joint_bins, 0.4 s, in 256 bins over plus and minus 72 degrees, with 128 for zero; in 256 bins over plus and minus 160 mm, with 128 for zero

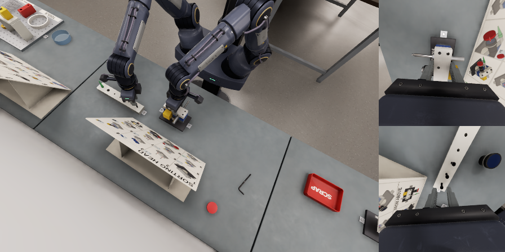R joints -12 45 -7 72 -16 67 -107, 574 -173 940, 0 0 -100, -87 -50 0, 24. L joints -40 47 -25 78 -1 66 113, 514 24 961, 0 1 -100, 100 0 0, 40. Torso joints 493. Base. Camera 838 204 1648, -37 -13 -92, -50 86 9

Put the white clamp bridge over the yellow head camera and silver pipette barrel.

128 128 128 128 128 128 128 56 129 129 128 129 128 126 128 0 128 128 128 128
